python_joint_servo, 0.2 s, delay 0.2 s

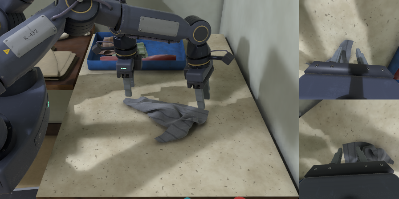R joints -43 87 -64 45 -140 -66 41, 649 23 57, 18 -11 -98, -52 -85 0, 44. L joints -14 39 -2 112 -33 36 28, 429 121 52, 4 -1 -100, 22 98 0, 44. Torso joints 487. Base. Camera 399 -711 611, 9 80 -59, 99 -11 0
right.servo_j([-0.756, 1.522, -1.124, 0.790, -2.440, -1.155, 0.717])
right.gripper.move(0.044)
left.servo_j([-0.250, 0.683, -0.034, 1.949, -0.578, 0.621, 0.489])
left.gripper.move(0.044)
torso.move(0.487)
base.move(0.000, 0.000, 0.000)

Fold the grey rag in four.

right.servo_j([-0.744, 1.538, -1.121, 0.771, -2.437, -1.150, 0.716])
right.gripper.move(0.037)
left.servo_j([-0.249, 0.702, -0.035, 1.949, -0.590, 0.616, 0.477])
left.gripper.move(0.037)
